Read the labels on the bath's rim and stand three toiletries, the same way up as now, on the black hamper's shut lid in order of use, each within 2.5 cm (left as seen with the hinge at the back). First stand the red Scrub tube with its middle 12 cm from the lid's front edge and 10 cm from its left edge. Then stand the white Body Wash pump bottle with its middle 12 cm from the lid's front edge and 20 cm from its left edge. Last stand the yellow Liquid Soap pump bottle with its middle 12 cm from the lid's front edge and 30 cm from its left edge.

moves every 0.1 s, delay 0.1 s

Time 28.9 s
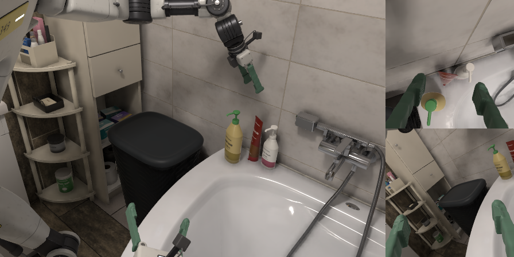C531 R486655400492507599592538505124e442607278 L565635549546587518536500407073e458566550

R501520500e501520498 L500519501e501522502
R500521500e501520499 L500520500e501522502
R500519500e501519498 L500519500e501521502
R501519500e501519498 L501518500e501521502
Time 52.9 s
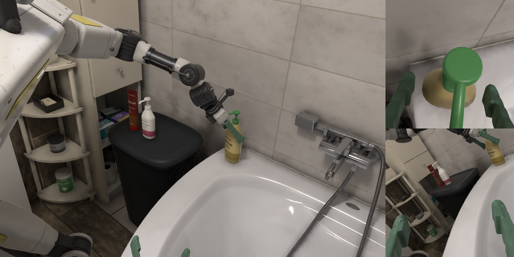C531 R487680400492507599593537505124e444633276 L552689552555579526541500409104e442600562

L504504502
hold
hold
hold
L500500500500500500460
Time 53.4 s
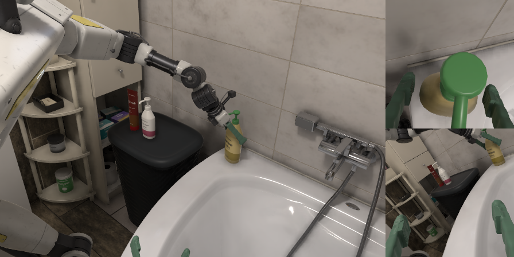C531 R487680400492507599593537505124e444633276 L553690553556579526541500409104e443602561

L500500500500500500460
L500500500500500500460
L500500500500500500460
L500500500500500500460
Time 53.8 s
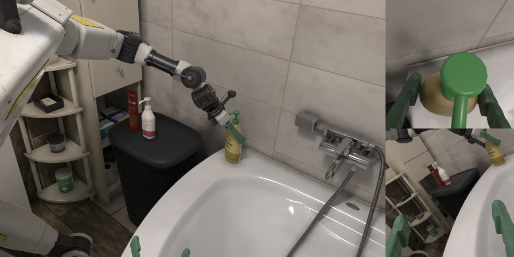C531 R487680400492507599593537505124e444633276 L553690553556579526541500409081e443602561

L500500500500500500490
L500499500500500500490
L500490500500500500490
L500480500
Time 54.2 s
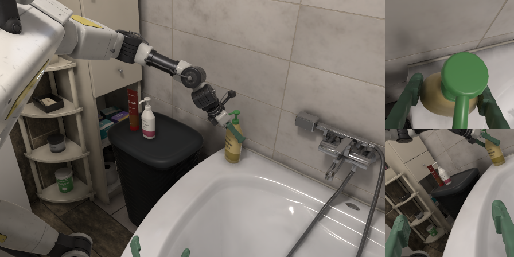C531 R487680400492507599593537505124e444633276 L553690553556579526541500409080e443602561

L502474500
L501477500
L500486499
hold
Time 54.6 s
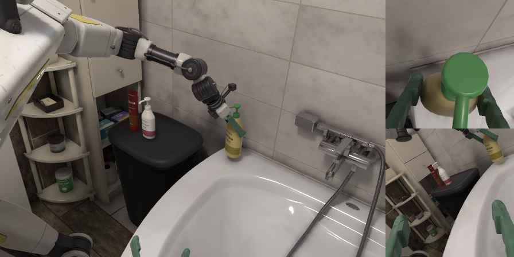C531 R487680400492507599593537505124e444633276 L553682553556579526541500409080e443599562

hold
L489496502
L477493505
L463490509500501499500
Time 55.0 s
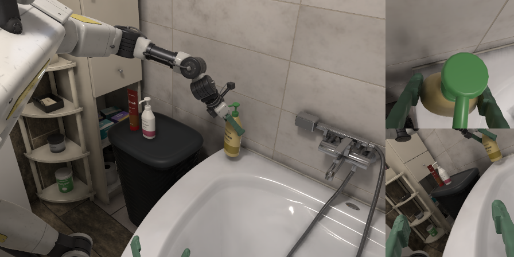C531 R487680400492507599593538505124e444633276 L550681554556579526542501409080e442598563

L454488511500502499500
L448487512
L447486512
L447488512
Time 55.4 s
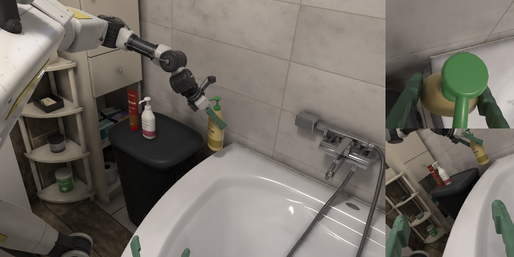C531 R487680400492507599593537505124e444633276 L531677558557578525540500408080e425591572

L446491512500499500500
L444494512500498501500
L444495512500497501500
L445497512500496501500
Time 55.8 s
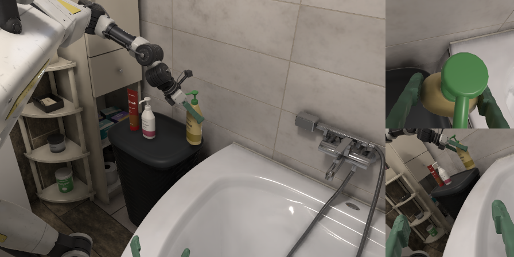C531 R487680400492507599593537505124e444633276 L505673564556578526542500409080e403577579

L445500511500496501500
L447505510500496501500
L453510509500496500500
L468517507500497500500
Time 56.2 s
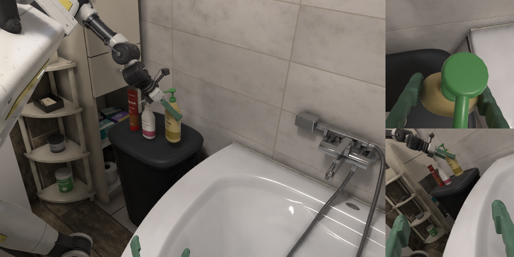C531 R487680400492507599593537505124e444633276 L486675568554579529547500412080e392567579

L482521504500498501500
L493519501
L498512500
L499505499
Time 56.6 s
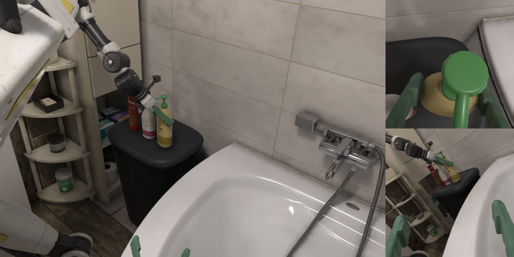C531 R487680400492507599593538505124e444633276 L479684569553579531549500413080e392567579

hold
hold
hold
L500499500
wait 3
L500500500500500500518
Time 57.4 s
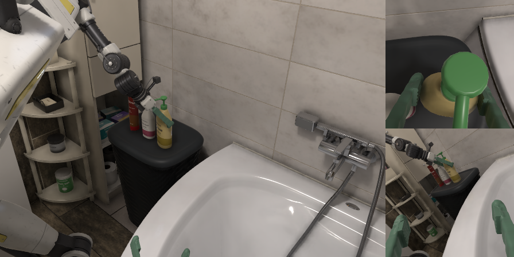C531 R487680400492507599593537505124e444633276 L479684569553579531549500413080e392567579

hold
hold
hold
hold
